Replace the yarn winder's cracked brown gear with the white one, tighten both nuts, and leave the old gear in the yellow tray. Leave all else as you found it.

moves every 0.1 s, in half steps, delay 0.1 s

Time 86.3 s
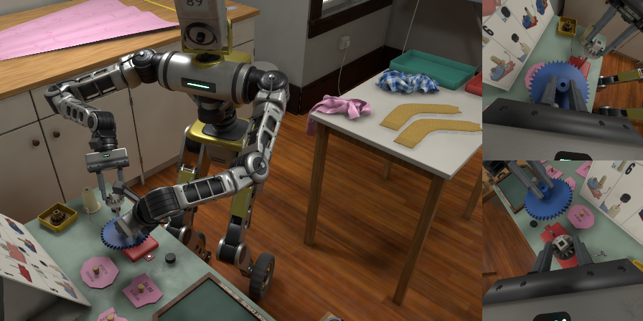C536 R415700475520571433404500471039e356670565 L428698448442570540557500582023e508676477

R500508500
hold
hold
R500512500
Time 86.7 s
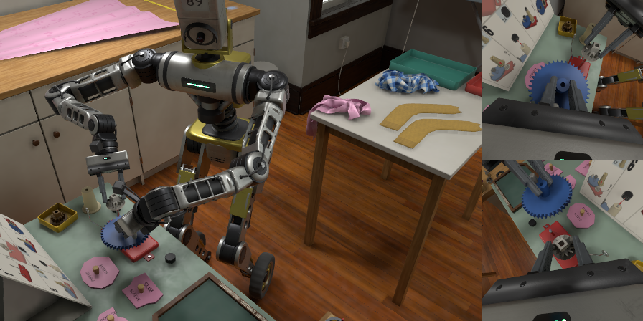C536 R415702475520571433404500471039e356671566 L428698448442570540557500582023e508676477

R500528500
R500550500
R500566500
R500574500
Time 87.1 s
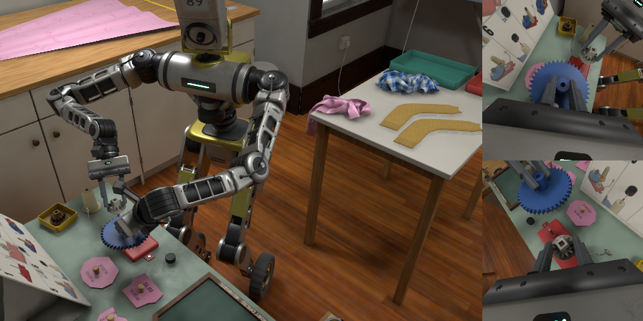C536 R415710475521571433404500471039e357675567 L428698448442570540557500582023e508676477

R500568500e506524506
R500552500
R500536500
R500526500
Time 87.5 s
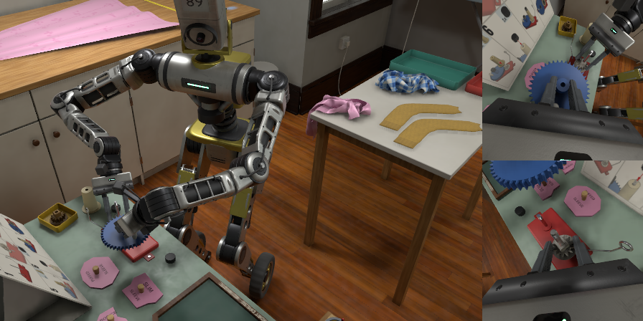C536 R415723475520571433404500471039e358680568 L428698448442570540557500582023e508676477

R500520500
R500512500
hold
hold
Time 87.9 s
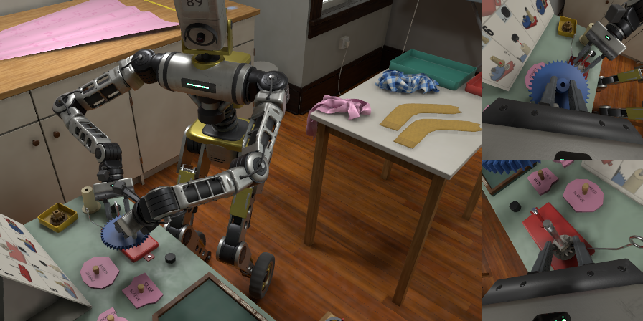C536 R415726475520571433404500471039e359681568 L428698448442570540557500582023e508676477

R498500500500500500514
R498500500500500500507
R500500500
hold
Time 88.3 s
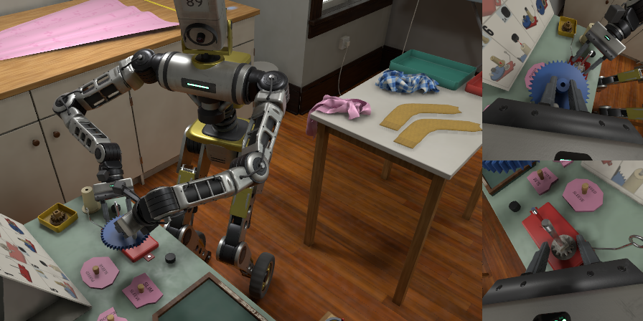C536 R415726475520571433404500471046e359681568 L428698448442570540557500582023e508676477

R500498502 L500500502
R498492508 L500506512
R494482516 L500514526
R484466532 L500526548
